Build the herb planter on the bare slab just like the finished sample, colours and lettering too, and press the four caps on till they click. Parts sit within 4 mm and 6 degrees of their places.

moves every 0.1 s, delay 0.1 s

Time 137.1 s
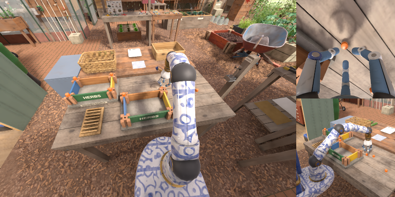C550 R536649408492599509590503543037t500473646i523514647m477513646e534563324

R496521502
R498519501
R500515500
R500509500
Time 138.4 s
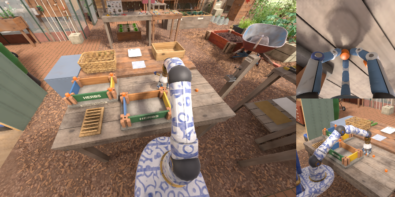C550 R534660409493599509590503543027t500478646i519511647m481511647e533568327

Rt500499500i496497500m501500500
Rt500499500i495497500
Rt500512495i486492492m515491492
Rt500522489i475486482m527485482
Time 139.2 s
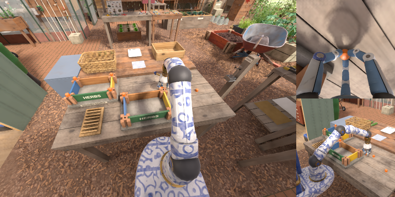C550 R534660409493599509590503543017t500483646i513507646m485509646e533568327

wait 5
R500498500
R500486500
R500474499
R500471499
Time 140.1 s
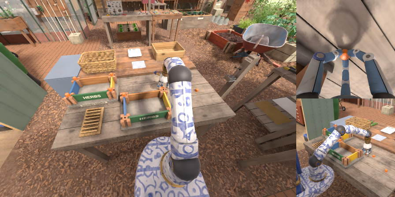C550 R534658409493599509590503543017t500483646i513507646m485509646e533567327

R500475500
R500485500
hold
hold
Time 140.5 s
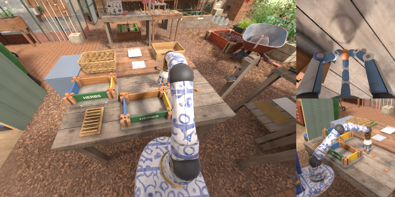C550 R534648409493599509590503543017t500483646i513507646m485509646e533564324

Ri475487482m529484480
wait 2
R500487494500502500500
R501472488501504500500
R501460483501505500500
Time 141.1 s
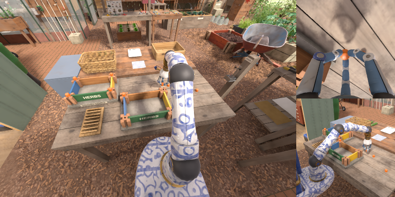C550 R534646408493599509591503542017t500483646i513507646m485509646e533563323

R502456480500505500500
R502462471499507500500t500523487i473486481m530483478
R503472462499509500500t500526485i470484477m533481474
R504488456497510500500t500529482i468482473m536480470
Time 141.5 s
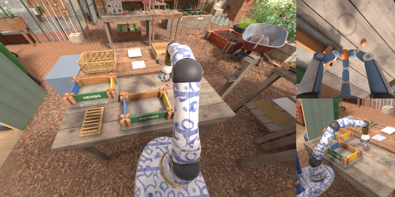C550 R534629399494599511594502534017t500483646i513507646m485509646e533552312

R504502455495510500500t500530480i466481470m537479467
R503509462495509500500t500529481
R502509473496506500500
R501506486
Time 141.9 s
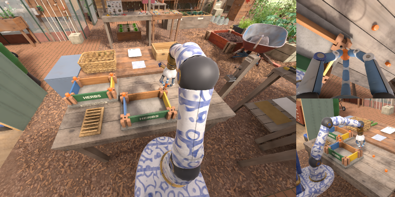C550 R536627382495600508598503520016t500484645i512507646m485510646e533543298

Rt500527484i468483474m535479471
Rt500521488i474486481m529483478
Ri475487482m529483479
hold
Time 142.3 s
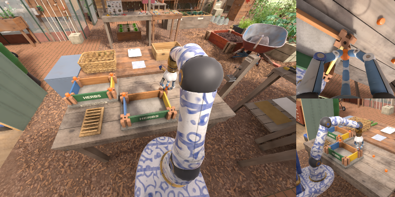C550 R536629378495600506598504518016t500484645i512508646m485510646e533542296

hold
R494503506
R489506511
R490508511
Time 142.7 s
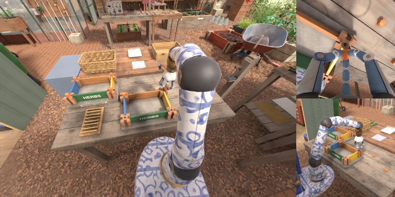C550 R534630380495600506598504518017t500484645i513508646m485510646e533543297

R494508507
R497508503
R499507501
R500504500
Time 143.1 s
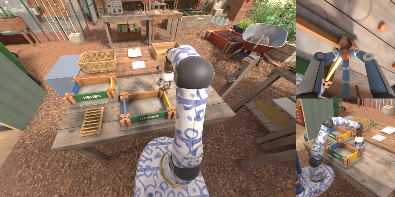C550 R532633382495600506598504518017t500484645i513508646m485510646e531545301

hold
hold
hold
R500504500
R500509500
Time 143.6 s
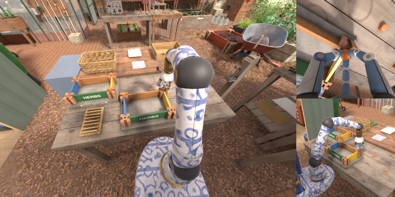C550 R532634382495600506598504518017t500484645i513508646m485510646e531545301

R501511500
R501514500t500523486i471486479m532481475
R500516501t500526484i468482474m533479473
R500517500t500529481i466480470m535478470
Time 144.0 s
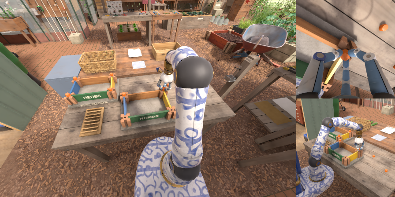C550 R532636383495600507598504518017t500483645i513507645m486510645e531545302

R500518500
hold
hold
R500510501t500527484i467483474m533480474
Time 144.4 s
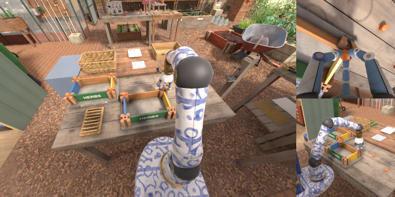C550 R532636383495600507598504518016t500483645i514506644m486510644e531545302

R500504501t500522489i473486482m527483482
R500502500499500499500t500516493i480490488m520487488
R500500500t500511496i486494493m514490493
R500500500t500509497i489496495m511493495
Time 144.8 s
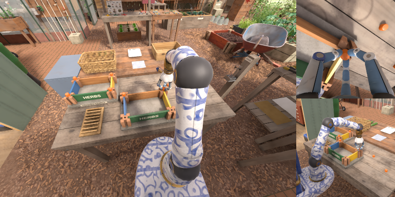C550 R532635382496600506598503518017t500482645i514506645m486510645e531545301

R500500500t500507498i492497497m509494496
R500499500t500506498i494497498m507495497
R500497500t500505498i495498498m506495497
R500495500t500503498i496499498m504496498
R500494500t500503499m504497498
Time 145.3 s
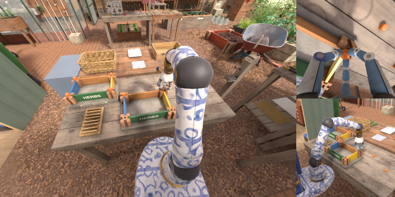C550 R532635382496600506598503518019t500482646i515507646m485510647e531545301

Ri497498498
Ri498498499
hold
Rt500502499i499499500
Rm503499499
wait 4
R504495507502502500500t500501500i500499500m502499500
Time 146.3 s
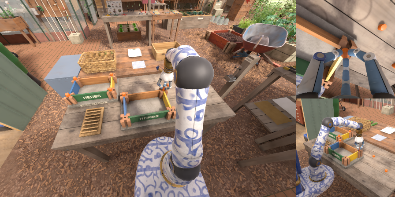C550 R532633382496600506598503518018t500482646i514507646m485510646e531545301

R509490516503504500500t500499500i499500500m501500500
R515492527505506500500i501501500m499501500
R520497536507507499500t500494500i506504500m494503500
R523500541506508500500t500491500i510506500m491504500
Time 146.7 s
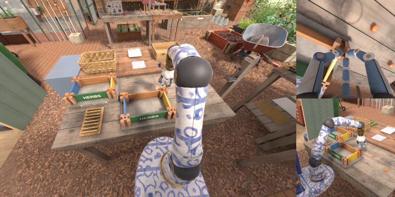C550 R536630389496599510599503513017t500482646i513507646m486510647e532546303

R523502541504508500500i509506501
R521512538501508500500
R518523533499507501500
R515531528499506501500
